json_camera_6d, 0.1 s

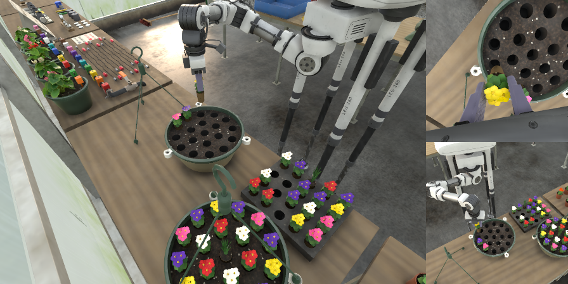R -48 -208 815, 6 68 73, 14 72 -68, 33. Base. Camera 1557, -5 -68 -73
{"arm": {"position": [-0.048, -0.208, 0.815], "rotation": [0.988, -0.145, 0.052, 0.141, 0.717, -0.683], "gripper": 0.033}, "base": [0.000, 0.000, 0.000]}

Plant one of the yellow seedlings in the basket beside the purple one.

{"arm": {"position": [-0.058, -0.212, 0.824], "rotation": [0.988, -0.143, 0.054, 0.141, 0.719, -0.680], "gripper": 0.031}, "base": [0.000, 0.000, 0.000]}
